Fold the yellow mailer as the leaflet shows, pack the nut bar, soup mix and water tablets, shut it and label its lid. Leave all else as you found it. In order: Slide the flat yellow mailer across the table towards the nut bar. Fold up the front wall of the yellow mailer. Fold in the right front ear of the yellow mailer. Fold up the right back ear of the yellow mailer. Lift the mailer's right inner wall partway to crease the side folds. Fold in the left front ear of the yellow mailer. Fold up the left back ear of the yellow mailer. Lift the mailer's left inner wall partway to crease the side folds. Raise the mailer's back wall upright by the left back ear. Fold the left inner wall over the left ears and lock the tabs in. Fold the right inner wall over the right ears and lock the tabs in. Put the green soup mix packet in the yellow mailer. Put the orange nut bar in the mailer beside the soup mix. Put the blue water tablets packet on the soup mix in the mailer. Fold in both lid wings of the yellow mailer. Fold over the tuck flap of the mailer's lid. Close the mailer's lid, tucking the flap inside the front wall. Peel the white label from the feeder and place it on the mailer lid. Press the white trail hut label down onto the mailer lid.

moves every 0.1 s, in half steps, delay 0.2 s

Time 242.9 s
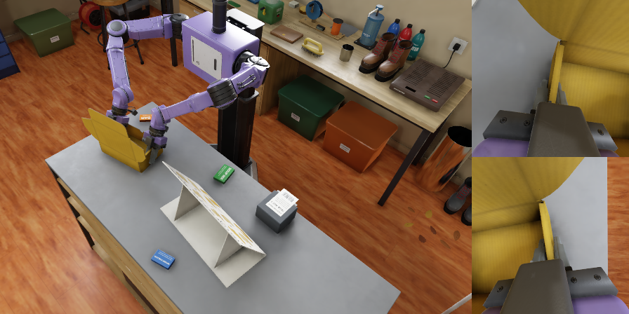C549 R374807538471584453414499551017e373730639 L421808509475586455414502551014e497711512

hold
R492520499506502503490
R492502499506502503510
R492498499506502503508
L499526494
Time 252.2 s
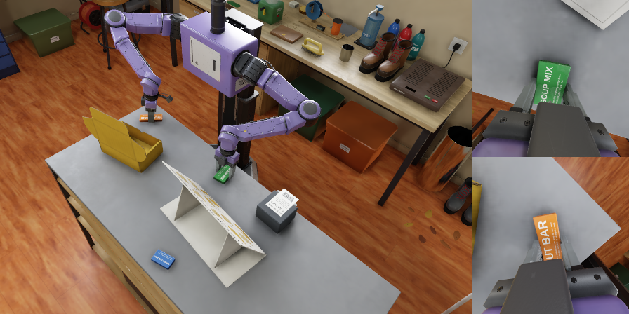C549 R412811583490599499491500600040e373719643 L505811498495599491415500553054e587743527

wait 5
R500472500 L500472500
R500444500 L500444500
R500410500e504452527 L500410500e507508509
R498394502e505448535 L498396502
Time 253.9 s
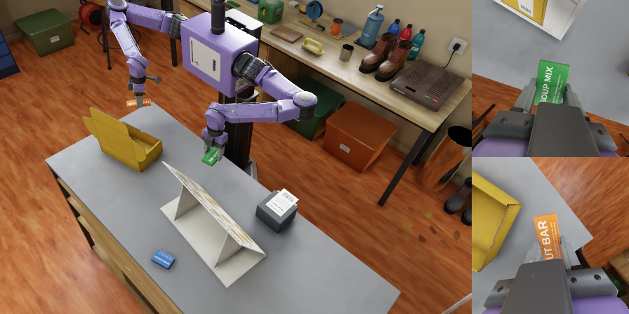C549 R400785579490599497473500596040e373709655 L489785502495600491415501553053e578724516

R395492473500456502500 L366496533e347424470
R395492473500454502500 L366498533e347442482
R395492473500454502500 L366498535e352462491
R396492475500454500500 L366498535
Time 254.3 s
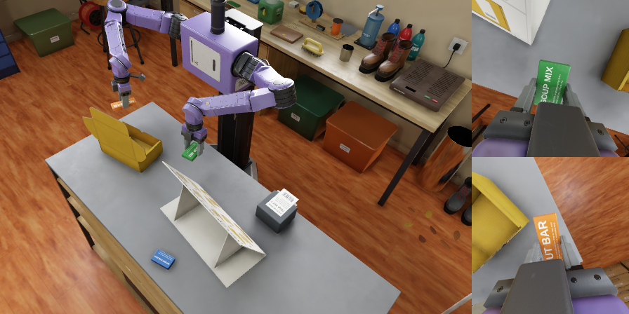C549 R380783574491599495447500585040e372714659 L465784507496599491415501552053e547701507

R396490475500456500500 L366496535
R396490475500454500500 L366496533e366492517
R397490473500454502500 L366496533e369504524
R402492476500456502500 L366498531e375512528
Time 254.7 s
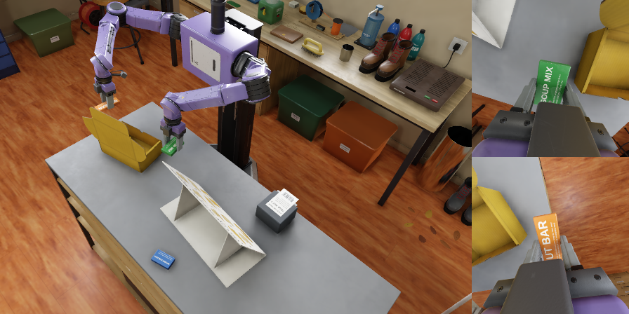C549 R363782570494600493427500568040e371717657 L444784513495599491415501552053e523697508

R430494482500470502500 L370502532e380520533
L375508528e385528538
L385522528e393538539
L400532524e408544537
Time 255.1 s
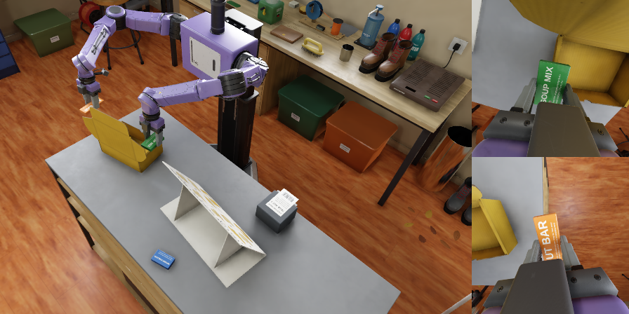C549 R350781567495600492415500553040e371719654 L425784518495599491415501552053e507698511

L431530516
L461520506
hold
hold
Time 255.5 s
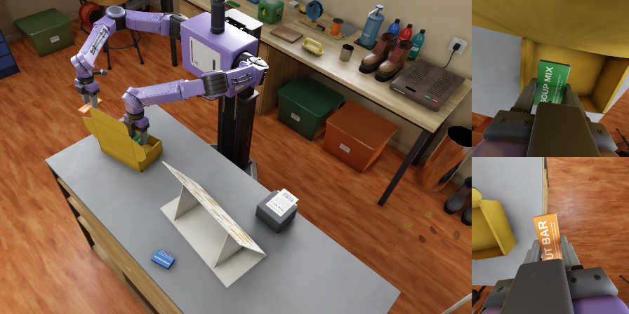C549 R350781567494599491415500552040e371719653 L409788522495600491415500552053e490705518

hold
hold
hold
L501526496
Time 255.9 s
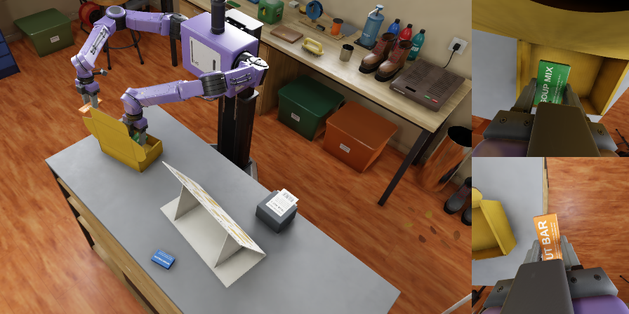C549 R350781567494599491415500552040e371719653 L408789522494599491415500552053e490705518

L501554494
L501578492
L499582490500498500500e482548497
L499576492e484548498
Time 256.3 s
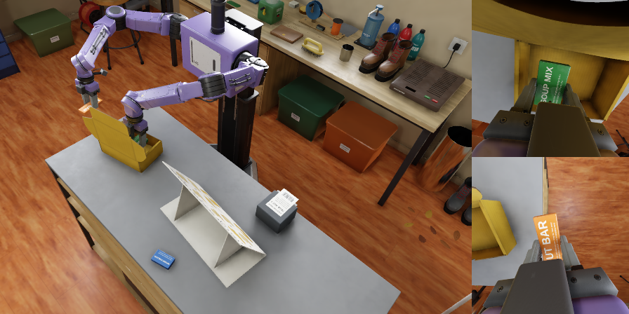C549 R350781567494599491415500552040e371719653 L408796521494599491415500552053e489709518

R500500500 L499568494
L501552496
L500538498500500500517
L500520500
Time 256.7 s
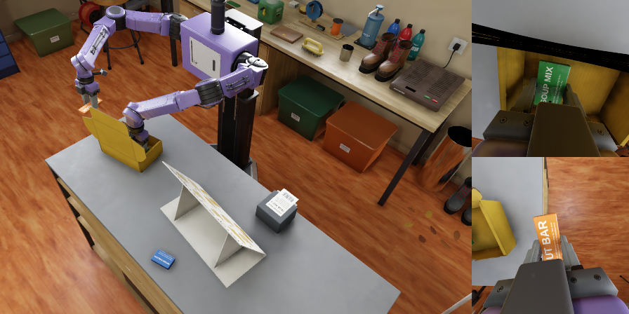C549 R350781567494599491415500552040e371719653 L408806520495599491414500551053e487714518

hold
L500502500
hold
hold
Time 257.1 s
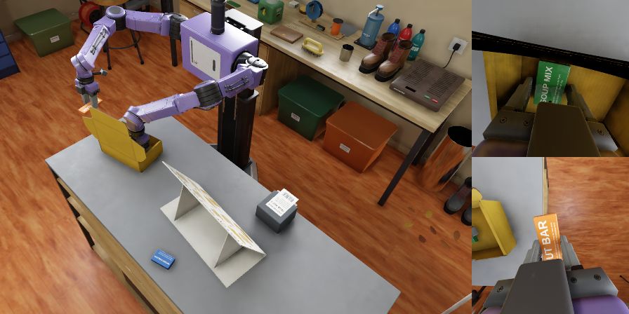C549 R350781567494599491415500552040e371719653 L408810520495599491414500551070e485717518

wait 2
L502460502
L502422502e519458495
L501388504e527438496
R507498497 L505382505e531438496
R535502471 L518386505500502500500e537436495
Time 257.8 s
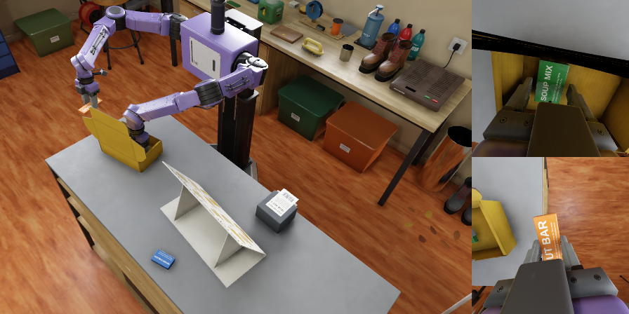C549 R350781567494599491415500552040e371719653 L408805520495599491414500552070e487714518

R567504443 L536398501500504500500e550438489
R595506419 L571420498500510500500e578438477
R606506410 L606440495498514500500e604444466
R608506408498498500500 L632454495498516500500e627452462
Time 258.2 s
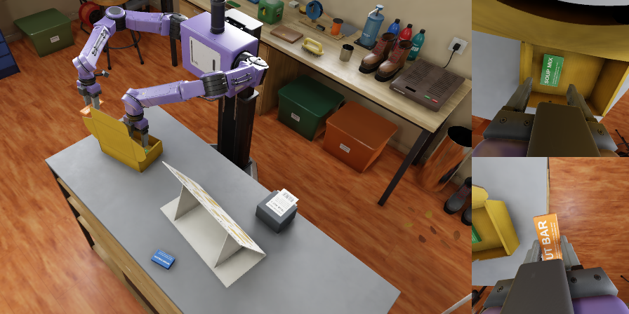C549 R356781562494599491415500552040e372718647 L411785521494599491415500553070e495701516

R606506410 L642460496498516502500e639464463
R601510414 L642462498498518502500e646474470
R599516417 L642464498498518500500e649486479
R592530422 L640464498498518500500e651496489
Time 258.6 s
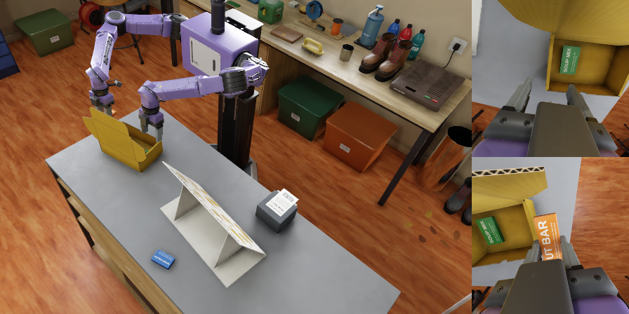C549 R371782548494599491414500552040e374717637 L429777520492599490419500559070e511695511

R580536433 L632466497498516498500e646510495
R555530453 L595476500500512498500e605510501
R530518474 L554488502e559510500
hold
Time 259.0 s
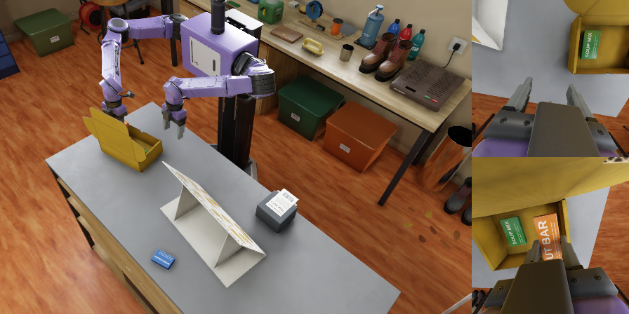C549 R388787534494599491414500552040e382719620 L454770519490599489426500568070e541695509

hold
R498500502
L502500498
hold
